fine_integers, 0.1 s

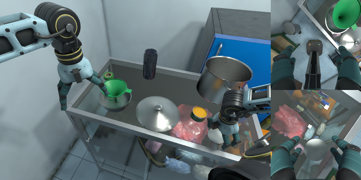R 228 -487 19, -5 -23 -97, -97 24 0, 82, tips 19 -49 131, 19 49 131, -19 49 131, -19 -49 131. L 473 -35 241, 0 0 -100, 0 -100 0, 112, tips 19 66 131, 19 -66 131, -19 -66 131, -19 66 131. Camera 126 -39 575, 63 -32 -71, -45 -89 0
22798,-48720,1864,18197,-23140,2238,8174,1857,-4900,13132,1857,4893,13110,-1857,4923,13083,-1857,-4890,13108,47319,-3529,24122,-31393,-2,43,11170,1857,6612,13103,1857,-6614,13101,-1857,-6614,13101,-1857,6615,13100

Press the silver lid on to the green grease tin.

22756,-48645,1865,18185,-23125,2234,8221,1857,-4919,13130,1857,4951,13088,-1857,4868,13102,-1857,-4891,13123,47294,-3494,24146,-31408,-3,20,11170,1857,6611,13103,1857,-6614,13101,-1857,-6614,13101,-1857,6615,13100
